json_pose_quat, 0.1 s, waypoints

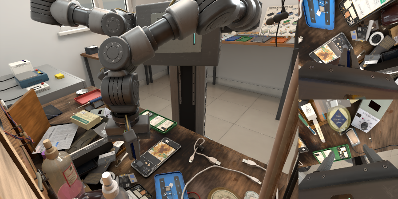R 371 -140 92, 0 0 -100, -41 -91 0, 88. L 592 -11 47, 0 1 -100, 37 -93 -1, 8. Base. Camera 912 215 425, -80 -39 -47, -38 92 -11
{"right": {"position": [0.371, -0.140, 0.092], "rotation": [0.001, -0.978, 0.208, 0.000], "gripper": 0.088}, "left": {"position": [0.592, -0.011, 0.047], "rotation": [0.004, -0.982, -0.186, -0.002], "gripper": 0.008}, "base": [0.000, 0.000, 0.000]}

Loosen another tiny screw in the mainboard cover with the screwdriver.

{"right": {"position": [0.371, -0.139, 0.092], "rotation": [0.001, -0.979, 0.202, 0.001]}, "left": {"position": [0.594, -0.010, 0.048], "rotation": [0.003, -0.998, 0.070, -0.002], "gripper": 0.000}, "base": [0.000, 0.000, 0.001]}
